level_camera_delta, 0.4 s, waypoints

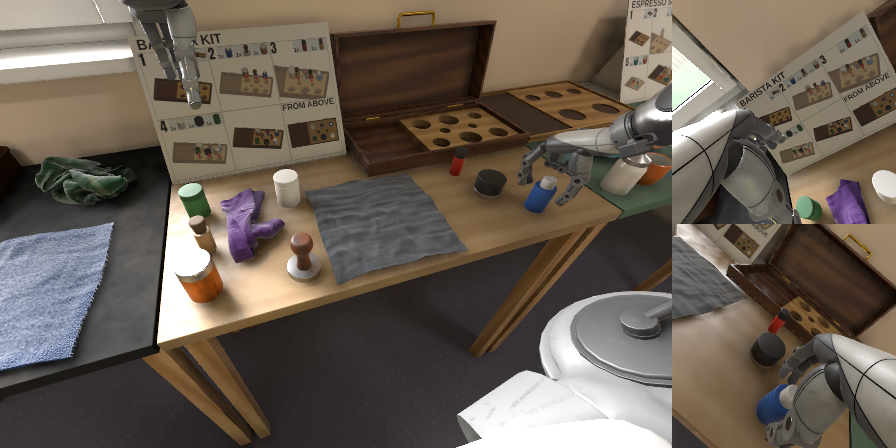R 412 374 478, 0 100 0, -44 0 90, 59, tips 12 13 134, 25 89 135, 6 88 135, -11 43 71. L -214 170 471, 0 100 0, 44 0 -90, 104, tips 9 10 133, 25 -112 135, 6 -113 135, -11 -113 131. Base. Head -26 44. Camera 426, 0 70 71, 100 0 0

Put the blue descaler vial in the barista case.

R506502503500500500501t500500500i500500500m500500500r500499501 L500500500500500500500
